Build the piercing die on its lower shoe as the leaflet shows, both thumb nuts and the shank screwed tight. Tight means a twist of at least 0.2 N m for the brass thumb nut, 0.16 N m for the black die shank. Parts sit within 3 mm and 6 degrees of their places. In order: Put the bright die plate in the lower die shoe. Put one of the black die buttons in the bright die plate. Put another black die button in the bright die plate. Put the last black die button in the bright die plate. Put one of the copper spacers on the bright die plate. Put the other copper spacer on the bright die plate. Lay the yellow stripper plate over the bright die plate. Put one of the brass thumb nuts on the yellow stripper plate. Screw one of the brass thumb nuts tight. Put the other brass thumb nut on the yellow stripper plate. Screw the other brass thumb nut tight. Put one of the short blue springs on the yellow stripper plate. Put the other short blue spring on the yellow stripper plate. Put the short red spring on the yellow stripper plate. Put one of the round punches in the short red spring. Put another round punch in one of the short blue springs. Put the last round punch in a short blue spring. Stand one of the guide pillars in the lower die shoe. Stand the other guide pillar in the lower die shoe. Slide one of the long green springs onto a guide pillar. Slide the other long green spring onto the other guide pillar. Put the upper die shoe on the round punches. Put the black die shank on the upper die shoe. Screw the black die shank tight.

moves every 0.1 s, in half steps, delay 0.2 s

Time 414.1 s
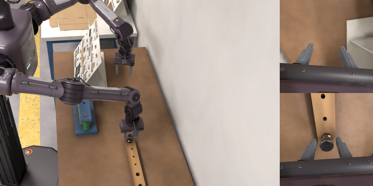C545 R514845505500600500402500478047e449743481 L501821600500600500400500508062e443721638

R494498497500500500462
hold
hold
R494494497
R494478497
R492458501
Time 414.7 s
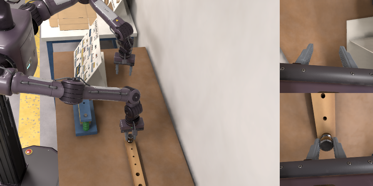C545 R514845505500600500402500478030e449743481 L501821600500600500400500508062e443721638

R472442523
R448436547
R429438563
R420444570
R416450570
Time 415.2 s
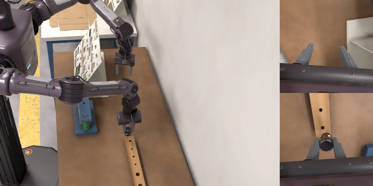C545 R507832512501600500402501478030e449732472 L501821600500600500400500508062e443721638

R412454568e498472502
R409458564e497458508
R403460561e497462514
R399464557500502500500e498466518
R396468554e498470522
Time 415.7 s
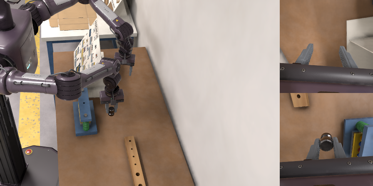C545 R483819531501600500402501478030e447722471 L501821600500600500400500508062e443721638

R396474550e498476524
R403480541e497472528
R424494529e498482524
R447508517e502500518
R473508509e503506510
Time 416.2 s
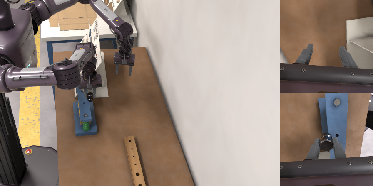C545 R458813544501600500402501479030e447715476 L501821600500600500400500508062e443721637

Re500500504
hold
hold
hold
hold
